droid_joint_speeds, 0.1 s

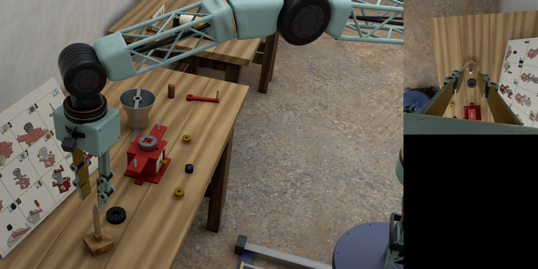R joints -37 74 32 0 75 139, 904 669 190, 0 0 -100, 98 -19 0, 43. Torso joints 222. Camera 446 1470 1078, 20 -77 -61, -95 -29 6

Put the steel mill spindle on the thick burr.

[0.00, 0.03, 0.02, 0.00, -0.05, 0.00, 0.76, 0.000]
